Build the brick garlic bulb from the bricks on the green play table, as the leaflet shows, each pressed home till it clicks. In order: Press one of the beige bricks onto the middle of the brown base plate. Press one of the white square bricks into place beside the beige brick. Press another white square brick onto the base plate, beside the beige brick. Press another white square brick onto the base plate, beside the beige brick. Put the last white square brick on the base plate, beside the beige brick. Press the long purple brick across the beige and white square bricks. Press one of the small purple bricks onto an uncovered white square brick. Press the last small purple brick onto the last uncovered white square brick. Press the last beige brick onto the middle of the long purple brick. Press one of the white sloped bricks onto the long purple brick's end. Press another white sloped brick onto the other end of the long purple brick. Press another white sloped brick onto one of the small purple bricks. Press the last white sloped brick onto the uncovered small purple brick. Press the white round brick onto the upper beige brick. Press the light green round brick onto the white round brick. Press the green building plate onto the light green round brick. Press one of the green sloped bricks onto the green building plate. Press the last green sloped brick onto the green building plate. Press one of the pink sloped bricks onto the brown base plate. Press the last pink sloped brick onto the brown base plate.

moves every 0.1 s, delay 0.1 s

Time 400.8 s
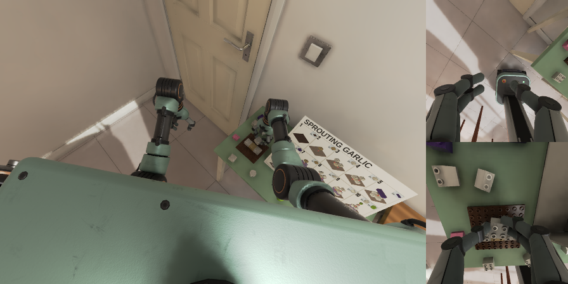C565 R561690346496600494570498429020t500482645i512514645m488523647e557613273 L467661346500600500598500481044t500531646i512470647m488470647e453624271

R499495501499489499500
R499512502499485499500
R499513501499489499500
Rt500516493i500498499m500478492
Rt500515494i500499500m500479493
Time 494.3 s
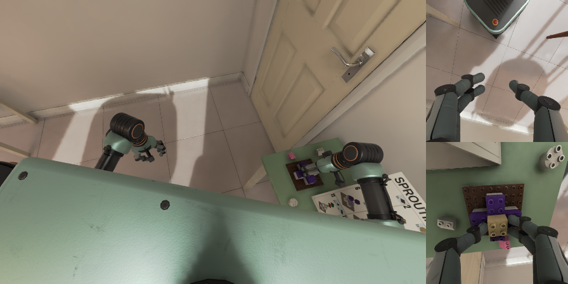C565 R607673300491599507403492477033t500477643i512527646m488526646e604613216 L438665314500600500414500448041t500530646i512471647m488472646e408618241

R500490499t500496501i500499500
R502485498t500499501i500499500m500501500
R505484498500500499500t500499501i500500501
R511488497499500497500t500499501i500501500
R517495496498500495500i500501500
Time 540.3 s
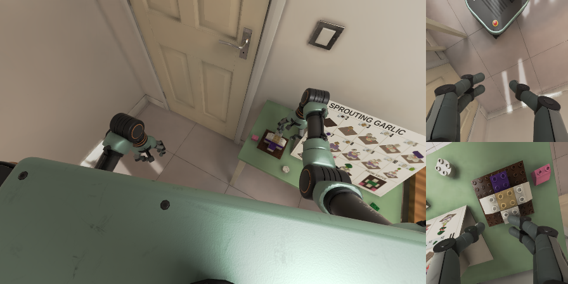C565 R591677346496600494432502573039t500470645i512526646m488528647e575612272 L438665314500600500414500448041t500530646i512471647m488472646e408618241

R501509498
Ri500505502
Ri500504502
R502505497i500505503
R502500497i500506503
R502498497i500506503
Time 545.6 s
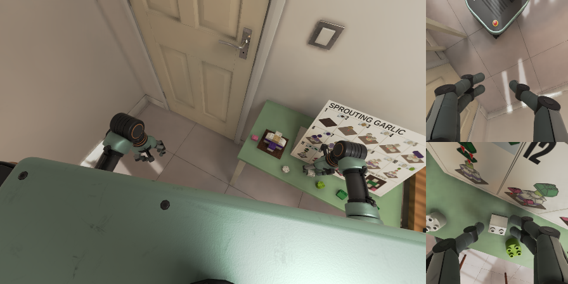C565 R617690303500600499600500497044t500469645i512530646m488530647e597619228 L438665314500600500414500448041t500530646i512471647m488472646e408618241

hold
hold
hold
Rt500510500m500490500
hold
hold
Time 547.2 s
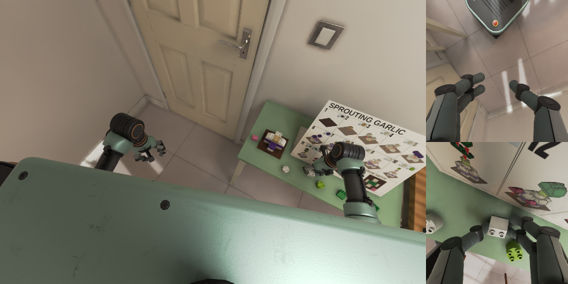C565 R617692303500600499600500497029t500479646i512530646m488521647e596619228 L438665314500600500414500448041t500530646i512471647m488472646e408618241

R496474502500475500500
R492469506501466500500
R486472509500461500500
R481476513500458499500
R480483514500458499500
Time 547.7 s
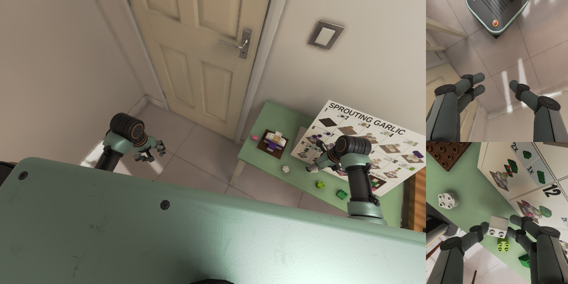C565 R614681306500600500591499543029t500479646i512530646m488521647e597618228 L438665314500600500414500448041t500530646i512471647m488472646e407618241

R479487515500457499500
R479489514500458499500
R478491513500459500500
R478492513500459500500
R478493513500457499500
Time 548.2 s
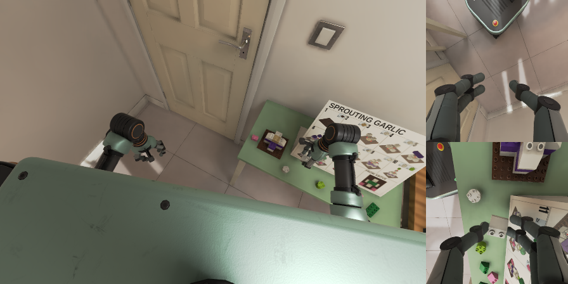C565 R603674314502600501535498594029t500479646i512530646m488521647e588622235 L438665314500600500414500448041t500530646i512471647m488472646e408618241

R478494513499457499500
R478494514499458500500
R477495515500458500500
R477497515500458500500
R475498516500457500500
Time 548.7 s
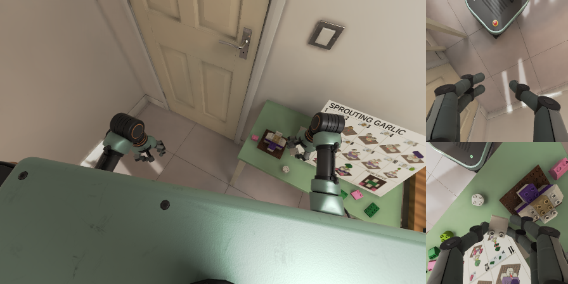C565 R591671321501600502459499591029t500479646i512530646m488521647e576624243 L438665314500600500414500448041t500530646i512471647m488472646e408618241

R475499518500458501500
R474502519499459501500
R476505517500465500500
R480507514501472500500
R489505507500484500500
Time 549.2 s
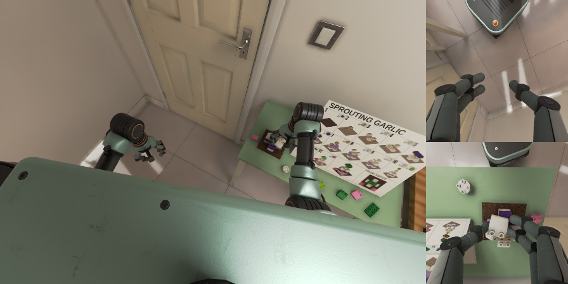C565 R578672331499600501408499539029t500479646i512530646m488521647e564623253 L438665314500600500414500448041t500530646i512471647m488472646e408618241

hold
hold
hold
hold
hold
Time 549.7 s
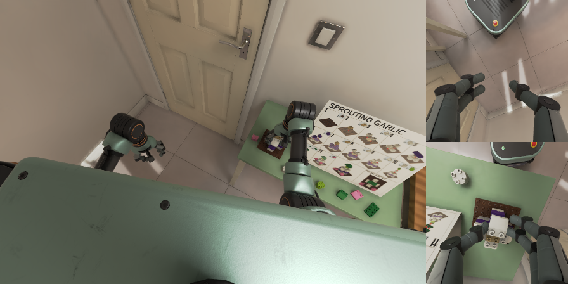C565 R575674333499600501403499525029t500479646i512530646m488521647e561622255 L438665314500600500414500448041t500530646i512471647m488472646e408618241

R501500499
hold
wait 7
R501503500500498500500
R501507500500496499500
R501509500
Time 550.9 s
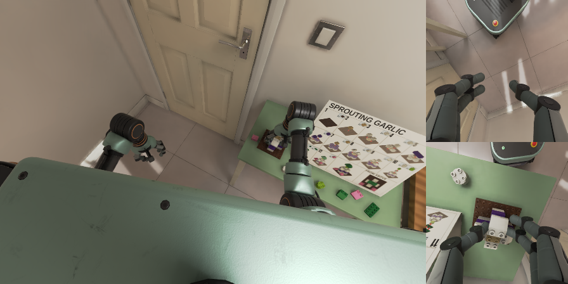C565 R575674334499600501403499524029t500479646i512530646m488521647e562622255 L438665314500600500414500448041t500530646i512471647m488472646e408618241

R501509500
R501507500
R501504501
R501502501
R501502500
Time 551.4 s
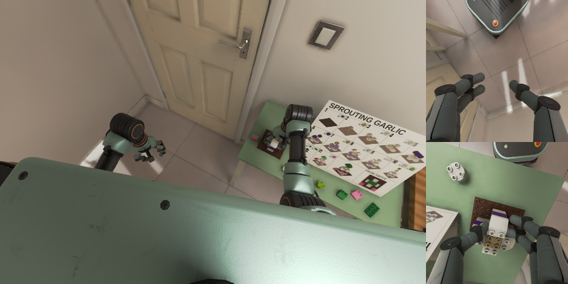C565 R576679334500600500402500522029t500479646i512530646m488521647e562622255 L438665314500600500414500448041t500530646i512471647m488472646e408618241

R500502499
R500501499
hold
R500500499
hold
hold
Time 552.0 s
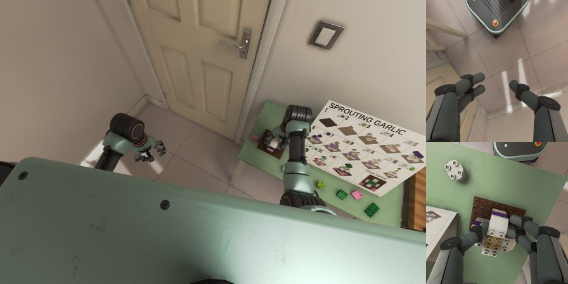C565 R576680334500600501402500522030t500479646i512530646m488521647e562622256 L438665314500600500414500448041t500530646i512471647m488472646e408618241

hold
Rt500501500m500499500
Rt500501500m500500501
Rt500499500i500502500m500501500
Rt500497500i500503500m500502500
Rt500496500i500505500m500503499
Rt500496500i500503500m500504500
Rt500495500i500499500m500505500
R501499499i500496500
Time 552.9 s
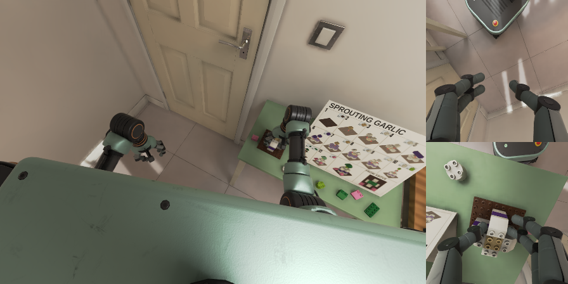C565 R576680334500600500402500522038t500474646i512533646m488525647e562622256 L438665314500600500414500448041t500530646i512471647m488472646e408618241

R501496499i500495500
R500491498i500496500
R500487497
R502487495
R507489494500501500500
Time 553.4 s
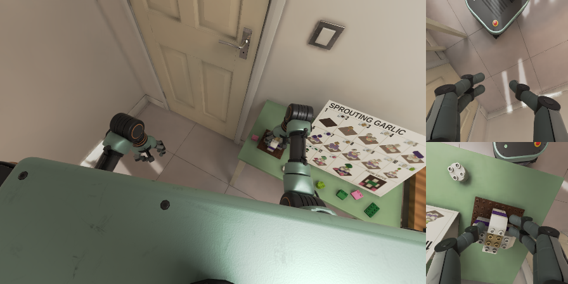C565 R576677334500600501402500522041t500471646i512529646m488528647e562622255 L438665314500600500414500448041t500530646i512471647m488472646e408618241

R513493491
R515498490500501500500
R511501493500502500500
R506504496
R502507498
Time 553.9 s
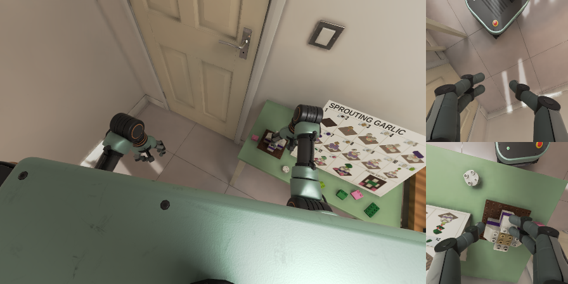C565 R581674330500600501403500524041t500471646i512528646m488528647e566623252 L438665314500600500414500448041t500530646i512471647m488472646e407618241

R500508499
R500509499
R501510499
R501509499
hold
